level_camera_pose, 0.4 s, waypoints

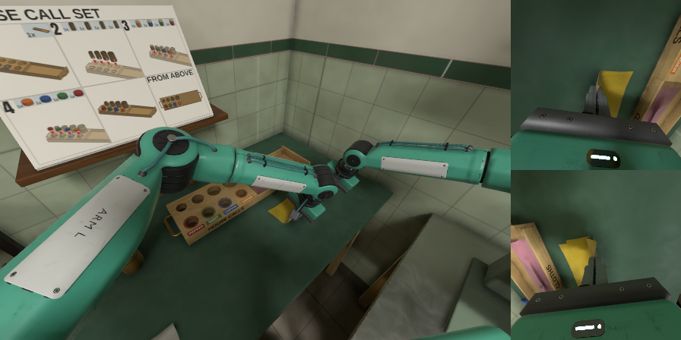R 277 547 527, -18 96 21, 60 28 -75, 2. L 136 558 414, -18 96 20, -61 -26 75, 2. Base. Head -8 40. Camera 1415, 0 65 76, 100 0 0
R569637382482596521560528425002 L534640354482596520439474575002 B500500500 E500500

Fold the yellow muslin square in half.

R570639380483596520561526425000 L535642352483597520439474575002 B500500499
